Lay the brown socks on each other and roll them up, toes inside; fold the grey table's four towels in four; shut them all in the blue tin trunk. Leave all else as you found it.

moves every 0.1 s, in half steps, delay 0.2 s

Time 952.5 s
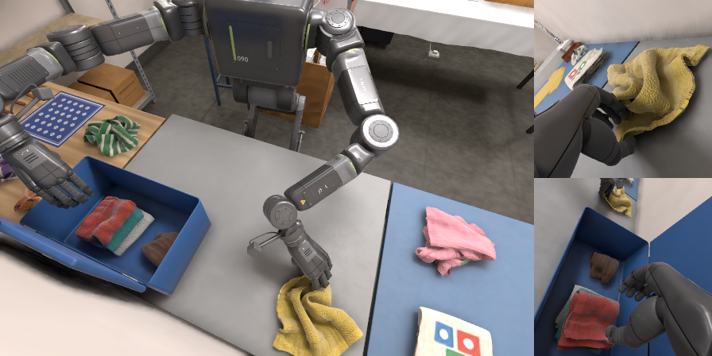C557 R386622329493600505578509439053t515512624i521580626m504580625r488581621l473583610e373587414 L525675289510599489434514574028t515473623i521431624m504430624r487433622l472431609e566616361

Lm500501500r500501500
L501502502m500501500r500502500l500502500
Li500501500m500501500
hold
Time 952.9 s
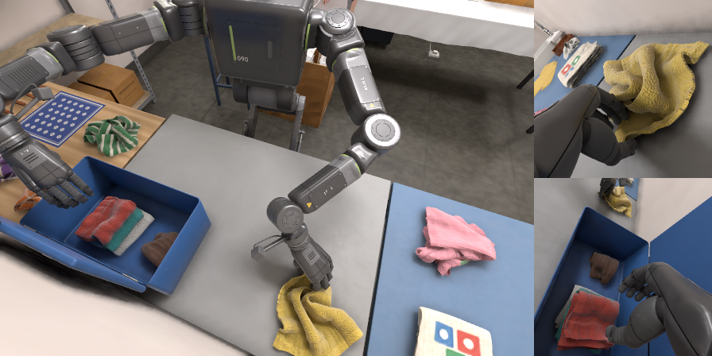C557 R386622329493600505578509439053t515512624i521580626m504580625r488581621l473583610e373587414 L525676289506600494434509574030t515476624i521430625m504430625r487434622l472433610e566615361

hold
L501502502r500499500l500499500
L503502500499500498500t500501500i500499500m500499500r500496500l500496500
L504502499t500503500i500497500m500497500r500492500l500492500
L504502499499500498500t500501500i500498500m500498500r500494500l500494500
L504500499499500498500
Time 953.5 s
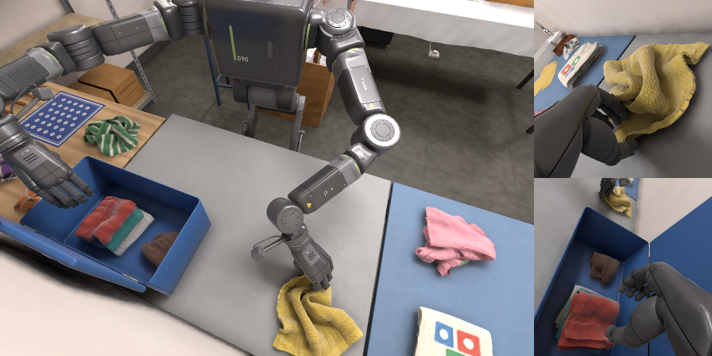C557 R386622329493600505578509439053t515512624i521580626m504580625r488581621l473583610e373587414 L525676289506600493434509574031t515477624i521431625m504431625r487433622l472431610e566615361

L504500499496500498500t500497500i500501500m500502500r500501500l500502500
L504500499t500493499m500501500r500505500l500505500
L504500499497500497500t501486497i500505499m500503499r500505500
L504500499497500497500t502480495i500509498m500504499r500504500l500504500
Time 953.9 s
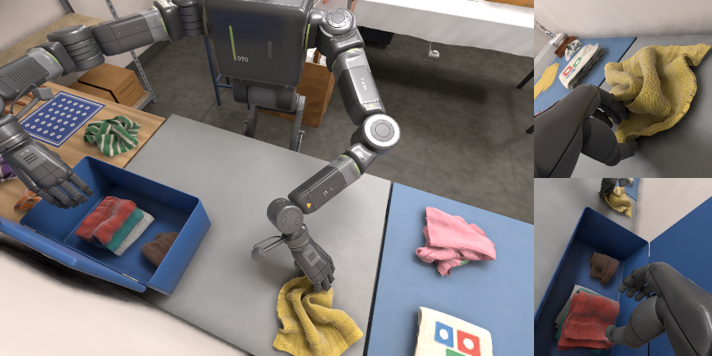C557 R386622329493600505578509439053t515512624i521580626m504580625r488581621l473583610e373587414 L526676288507599491434511574031t515476624i521431625m504430625r487430622l472428610e566615361

L504500499497500497500t501483495i500509498m500505499
L504500499497500497500t501489496i500507498m500505499r500503500l500503500
L504498499497500497500t500494498i500505499m500504499r500503500l500503500
Lt500497500m500503500r500503500l500503500
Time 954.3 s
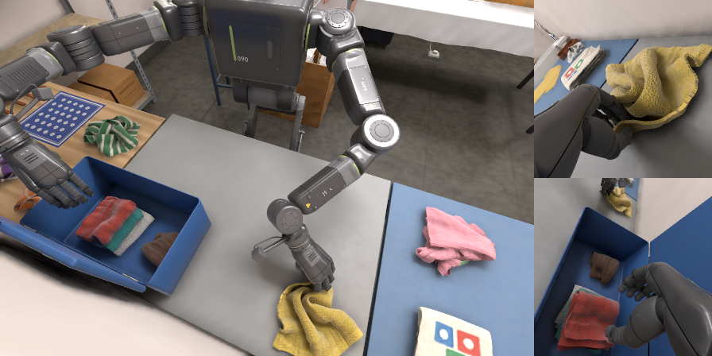C557 R386622329493600505578509439053t515512624i521580626m504580625r488581621l473583610e373587414 L527676288509599490434514574005t516457620i521439623m504435624r487435622l472433610e566616362

L501498502t500499500i500503500r500503500
Lt500501501r500503500l500503500
Lt499504502i500501501m500500501
Lt499505503i500500501r500502500
